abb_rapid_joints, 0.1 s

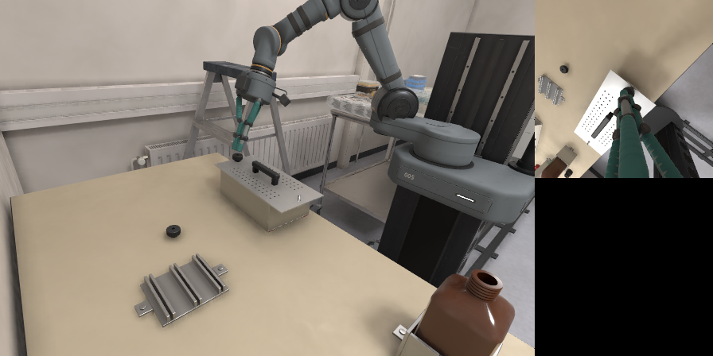R joints 87 -40 25 102 16 52 -64, 436 -390 119, 39 9 -91, -22 -95 -20, 2. Torso joints 656. Base. Camera 876 233 409, -60 -66 -45, -76 64 7
MoveAbsJ [86.5,-40.2,24.9,101.5,15.9,52.4,-64.5], vmax, fine, tool0;
g_MoveTo 2.0;
Set_torso [656.1];
Set_base [0.0,0.0,0.0];

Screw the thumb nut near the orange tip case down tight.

MoveAbsJ [81.5,-37.7,25.3,98.5,5.6,56.0,-56.1], vmax, fine, tool0;
g_MoveTo 39.2;
Set_base [0.2,0.0,0.0];
